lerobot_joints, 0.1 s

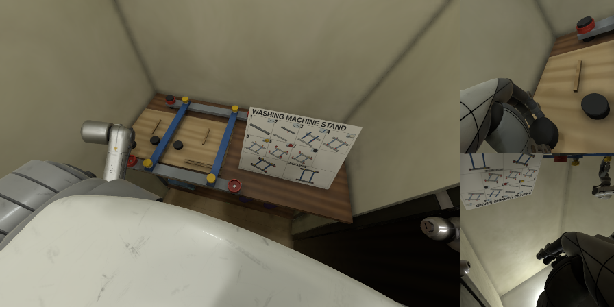R joints -58 13 -19 94 -10 101 -120, 79 -290 192, 44 -35 82, 52 85 9, 104, tips 9 -10 133, 25 112 135, 7 113 135, -11 113 131. L joints -14 21 29 116 8 -80 29, 348 642 90, 0 1 -100, -64 -77 -1, 37, tips 14 -23 134, 26 -77 135, 7 -77 135, -11 -45 62. Torso joints 854. Base. Camera 113 28 718, 49 20 -85, 38 -93 0
{"right_j1.pos": -58.5, "right_j2.pos": 12.6, "right_j3.pos": -18.5, "right_j4.pos": 93.7, "right_j5.pos": -10.3, "right_j6.pos": 100.7, "right_j7.pos": -120.2, "right_grip.pos": 100, "right_thumb_x.pos": 8.7, "right_thumb_y.pos": -10.1, "right_thumb_z.pos": 133.0, "right_index_x.pos": 24.9, "right_index_y.pos": 112.4, "right_index_z.pos": 134.9, "right_middle_x.pos": 6.5, "right_middle_y.pos": 112.8, "right_middle_z.pos": 135.3, "right_ring_x.pos": -11.4, "right_ring_y.pos": 113.2, "right_ring_z.pos": 131.3, "left_j1.pos": -13.8, "left_j2.pos": 21.5, "left_j3.pos": 28.9, "left_j4.pos": 116.1, "left_j5.pos": 8.4, "left_j6.pos": -79.6, "left_j7.pos": 29.3, "left_grip.pos": 36, "left_thumb_x.pos": 14.1, "left_thumb_y.pos": -23.4, "left_thumb_z.pos": 133.8, "left_index_x.pos": 26.0, "left_index_y.pos": -77.2, "left_index_z.pos": 135.4, "left_middle_x.pos": 6.6, "left_middle_y.pos": -77.0, "left_middle_z.pos": 135.3, "left_ring_x.pos": -10.7, "left_ring_y.pos": -45.0, "left_ring_z.pos": 61.9, "t1.pos": 854.3, "forward.pos": 0.0, "left.pos": 0.0, "turn_left.pos": 0.0}

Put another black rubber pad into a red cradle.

{"right_j1.pos": -58.5, "right_j2.pos": 12.6, "right_j3.pos": -18.5, "right_j4.pos": 93.8, "right_j5.pos": -10.3, "right_j6.pos": 100.6, "right_j7.pos": -120.2, "right_grip.pos": 100, "right_thumb_x.pos": 8.8, "right_thumb_y.pos": -9.9, "right_thumb_z.pos": 133.1, "right_index_x.pos": 24.9, "right_index_y.pos": 112.2, "right_index_z.pos": 134.9, "right_middle_x.pos": 6.5, "right_middle_y.pos": 112.7, "right_middle_z.pos": 135.4, "right_ring_x.pos": -11.4, "right_ring_y.pos": 113.0, "right_ring_z.pos": 131.4, "left_j1.pos": -20.4, "left_j2.pos": 19.8, "left_j3.pos": 32.1, "left_j4.pos": 124.2, "left_j5.pos": 11.8, "left_j6.pos": -81.9, "left_j7.pos": 28.0, "left_grip.pos": 22, "left_thumb_x.pos": 16.1, "left_thumb_y.pos": -47.9, "left_thumb_z.pos": 127.3, "left_index_x.pos": 23.9, "left_index_y.pos": -63.6, "left_index_z.pos": 132.4, "left_middle_x.pos": 6.5, "left_middle_y.pos": -64.5, "left_middle_z.pos": 131.3, "left_ring_x.pos": -10.7, "left_ring_y.pos": -45.4, "left_ring_z.pos": 60.8, "t1.pos": 854.3, "forward.pos": 0.0, "left.pos": 0.0, "turn_left.pos": 0.0}
